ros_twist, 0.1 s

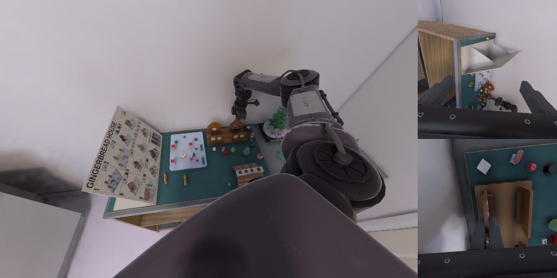R 491 -563 95, 0 0 -100, -86 51 0, 4. L 262 438 365, 66 -56 -50, 45 -23 86, 110. Base. Head -38 52. Camera 112 -47 714, 48 -38 -79, -61 -79 0

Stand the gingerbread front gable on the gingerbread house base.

right_twist: {linear: {x: 0.003, y: 0.000, z: 0.039}, angular: {x: 0.00, y: 0.00, z: 0.00}}
right_gripper: {position: 0.000}
left_twist: {linear: {x: 0.000, y: 0.000, z: 0.000}, angular: {x: 0.00, y: 0.00, z: 0.00}}
left_gripper: {position: 0.110}
cmd_vel: {linear: {x: 0.000, y: 0.000}, angular: {z: 0.00}}
head: {pan: 0.00, tilt: 0.00}
